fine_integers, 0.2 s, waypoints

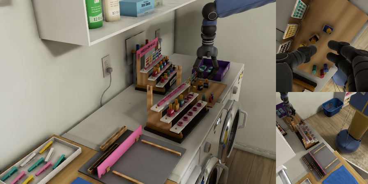R 848 -542 106, -2 -1 -100, -89 -46 2, 22, tips 0 -23 176, 15 22 178, -15 22 178. Camera 431 815 720, 48 -75 -46, -85 -53 -4
84765,-54167,10614,26749,-16166,-134,2250,0,-2327,17642,1517,2177,17798,-1517,2169,17787

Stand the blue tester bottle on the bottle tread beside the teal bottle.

84868,-57022,9435,25891,-17507,-46,2265,0,-2285,17638,1517,2166,17791,-1517,2174,17776
